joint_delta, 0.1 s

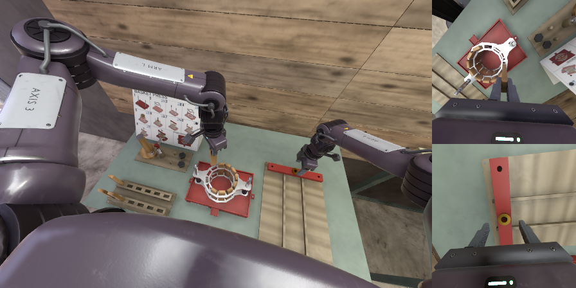R joints 77 30 -114 52 -58 8 27, 576 -294 85, 0 0 -100, -100 0 0, 66. L joints 106 30 -116 108 -69 8 120, 445 114 268, 0 0 -100, 71 71 0, 11. Torso joints 849. Base. Camera 128 18 784, 56 15 -82, 26 -97 0

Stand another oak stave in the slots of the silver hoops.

R487490499479509503494500 L484494491496513479502489 T510 B500500500
